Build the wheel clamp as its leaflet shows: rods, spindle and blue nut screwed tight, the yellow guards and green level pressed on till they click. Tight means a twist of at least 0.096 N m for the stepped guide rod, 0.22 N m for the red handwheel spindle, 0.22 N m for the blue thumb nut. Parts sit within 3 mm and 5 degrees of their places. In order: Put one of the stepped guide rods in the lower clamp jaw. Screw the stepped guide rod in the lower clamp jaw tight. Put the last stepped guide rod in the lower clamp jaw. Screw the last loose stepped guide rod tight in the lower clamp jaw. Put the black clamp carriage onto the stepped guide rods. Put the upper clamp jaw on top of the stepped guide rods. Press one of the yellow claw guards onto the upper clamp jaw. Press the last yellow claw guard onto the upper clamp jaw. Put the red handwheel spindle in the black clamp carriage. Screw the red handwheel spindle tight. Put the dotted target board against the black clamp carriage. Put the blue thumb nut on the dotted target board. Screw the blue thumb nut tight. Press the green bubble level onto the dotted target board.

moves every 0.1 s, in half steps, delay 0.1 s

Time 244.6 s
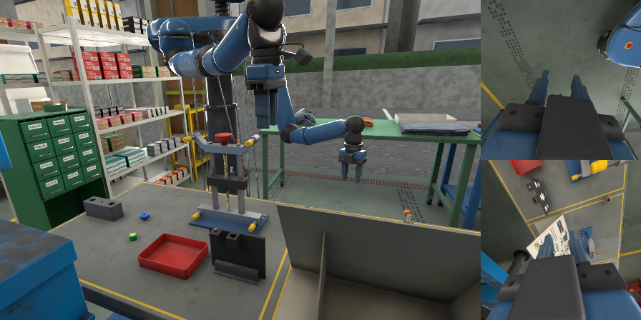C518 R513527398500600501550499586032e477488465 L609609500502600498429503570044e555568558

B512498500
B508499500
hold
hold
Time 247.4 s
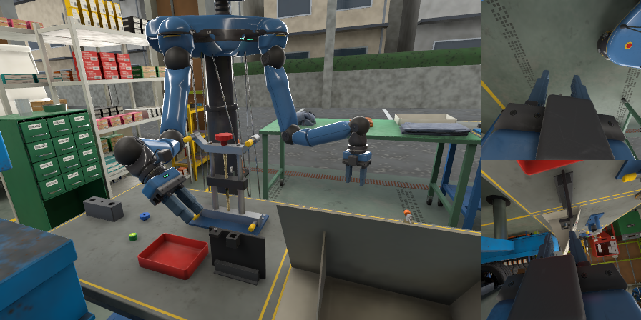C518 R469582392572563470540499592032e432557488 L611609494502600498429503570044e556568552

R512548522494498487500
R507526511
R502510504498500499500
R502502501498500499500
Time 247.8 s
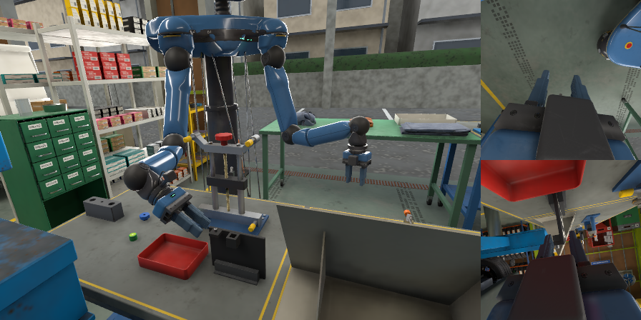C518 R472594397578554468538500592032e432562496 L611609494502600498429503570044e556568552

hold
hold
R514508492
R530518486
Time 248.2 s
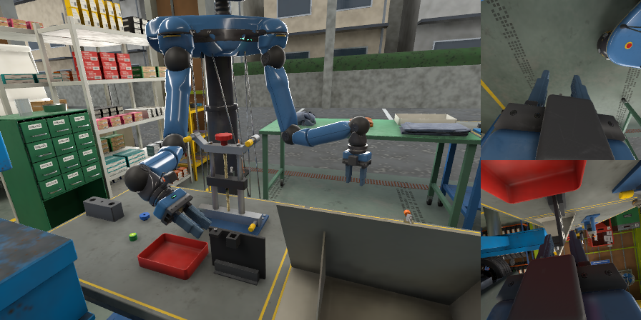C518 R472594397578553467539500592032e432562496 L611609494502600498429503570044e556568552

R537520485500498500500
R537522485
R534520486
R531520488
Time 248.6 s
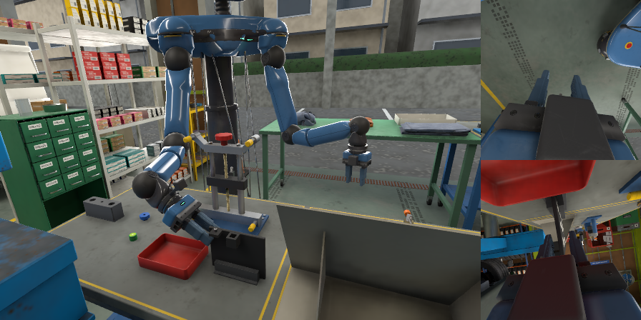C518 R480599394579553468538500593032e434560492 L611609494502600498429503570044e556568552

R528518489
R522514490
R513508494
hold
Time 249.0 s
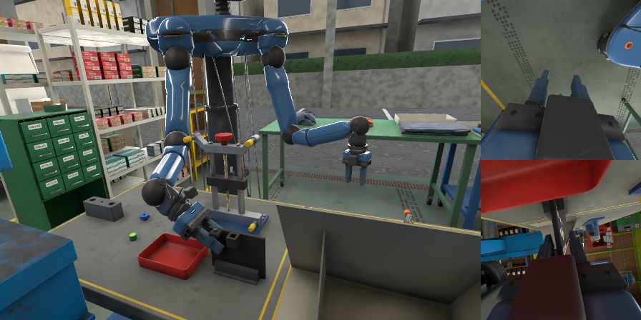C518 R486603391579553468538500593032e437558489 L611609494502600498429503570044e556568552

hold
R499500502500500500469
hold
hold
hold
